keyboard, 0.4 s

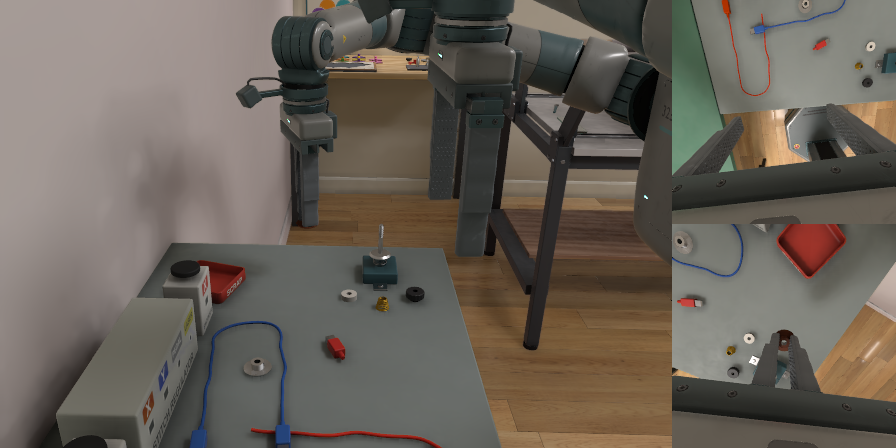R -41 368 870, 2 100 0, -31 0 95, 15. L 118 230 554, 0 100 0, -3 0 100, 128. Camera 483, 0 40 92, 100 -1 0

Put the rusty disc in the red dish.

R> a86 f16 s14 e9 x5
